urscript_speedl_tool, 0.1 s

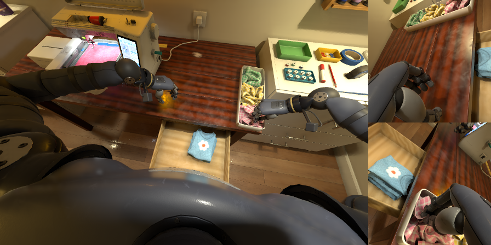R 345 535 261, 0 100 0, -95 0 30, 0, tips 15 48 124, 24 53 126, 7 47 125, -12 47 121, -27 49 109. L -75 484 343, 0 100 0, -89 0 -46, 40, tips 15 -20 124, 21 -74 125, 4 -75 125, -12 -75 122, -27 -77 109. Base. Camera 802, 0 91 42, 100 0 0

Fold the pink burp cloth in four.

speedl(in_tool([-0.006, 0.009, -0.054, 0.00, 0.00, 0.00]), a=5) # right
rq_move(255) # right
set_thumb([0.000, 0.000, 0.000]) # right
set_index([0.000, 0.000, 0.000]) # right
set_middle([0.000, 0.000, 0.000]) # right
set_ring([0.000, 0.000, 0.000]) # right
set_little([0.000, 0.000, 0.000]) # right
speedl(in_tool([0.000, 0.000, 0.000, 0.00, 0.00, 0.00]), a=5) # left
rq_move(148) # left
set_thumb([0.000, 0.000, 0.000]) # left
set_index([0.000, 0.000, 0.000]) # left
set_middle([0.000, 0.000, 0.000]) # left
set_ring([0.000, 0.000, 0.000]) # left
set_little([0.000, 0.000, 0.000]) # left
set_base([0.000, 0.000, 0.00])
